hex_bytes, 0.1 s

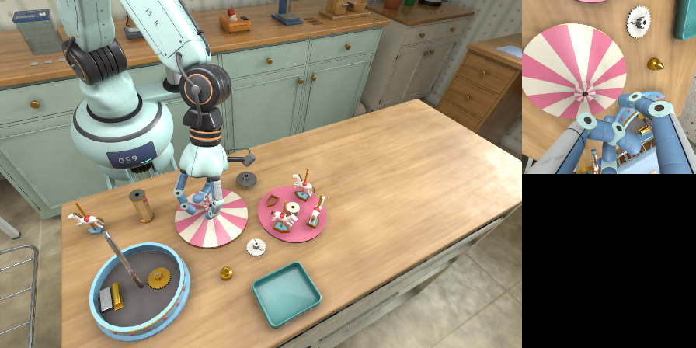R -108 475 361, -8 94 -34, -33 -35 -88, 34, tips 0 28 103, 20 11 146, -20 12 147. Base. Camera 548, 2 71 70, 100 -3 0

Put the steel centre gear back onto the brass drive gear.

8426E578F7C2851743C44800800800800800800800800800800800800
